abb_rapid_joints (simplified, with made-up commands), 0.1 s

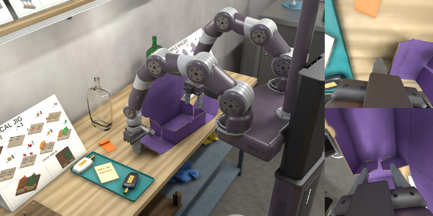R joints -11 47 22 88 -2 22 -77, 468 -112 873, 2 -1 -100, 100 -1 2, 64. L joints 15 56 27 76 7 23 -22, 471 286 812, 0 -5 -100, -1 -100 5, 0. Torso joints 776. Base. Camera -522 1204 1882, 57 -63 -53, -74 -67 -1
T_ROB_R: MoveAbsJ [-10.8,46.7,22.3,88.4,-1.5,21.5,-77.0], v10, fine, tool0;
T_ROB_R: g_MoveTo 64.4;
T_ROB_L: MoveAbsJ [14.6,56.2,26.5,75.6,7.2,22.8,-21.6], v10, fine, tool0;
T_ROB_L: g_MoveTo 0.0;
Set_torso [775.8];
Set_base [0.0,0.0,0.0];

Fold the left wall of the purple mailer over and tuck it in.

T_ROB_R: MoveAbsJ [-10.6,48.6,22.1,86.8,0.0,22.2,-78.9], v80, fine, tool0;
T_ROB_R: g_MoveTo 65.5;
T_ROB_L: MoveAbsJ [14.5,56.4,26.3,75.3,7.0,23.1,-21.4], v20, fine, tool0;
Set_torso [774.9];
